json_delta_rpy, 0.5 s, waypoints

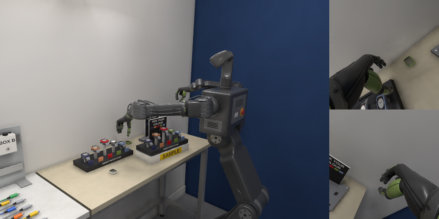R 539 -311 286, 38 0 -93, 93 0 38, 16, tips 15 31 125, 24 62 125, 6 62 125, -10 40 66, -22 39 59. L 633 207 110, 2 11 -99, -100 3 -2, 68, tips 15 -5 125, 24 -89 126, 6 -89 126, -10 -40 66, -22 -39 60. Base. Camera -523 1310 657, 58 -78 -23, -80 -60 3

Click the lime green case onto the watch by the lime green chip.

{"right": {"position": {"x": -0.2, "y": -0.5, "z": 0.4}, "rotation": {"roll": 0.0, "pitch": -0.1, "yaw": 0.0}, "grip": 0.17, "thumb": {"thumb_x": 0.1, "thumb_y": -0.1, "thumb_z": 0.0}, "index": {"index_x": 0.0, "index_y": -0.4, "index_z": -0.1}, "middle": {"middle_x": 0.0, "middle_y": 0.1, "middle_z": 0.0}, "ring": {"ring_x": 0.0, "ring_y": 0.0, "ring_z": -0.1}, "little": {"little_x": 0.2, "little_y": -0.1, "little_z": 0.0}}, "left": {"position": {"x": 26.6, "y": -73.3, "z": -37.7}, "rotation": {"roll": -8.7, "pitch": 1.2, "yaw": 0.0}, "thumb": {"thumb_x": 0.0, "thumb_y": 0.1, "thumb_z": 0.0}, "index": {"index_x": 0.0, "index_y": -0.2, "index_z": 0.0}, "middle": {"middle_x": 0.0, "middle_y": -0.2, "middle_z": 0.0}, "ring": {"ring_x": 0.0, "ring_y": 0.1, "ring_z": 0.0}, "little": {"little_x": 0.2, "little_y": 0.0, "little_z": 0.1}}, "base": {"forward": 0.0, "left": 0.2, "turn_left": 0.0}}
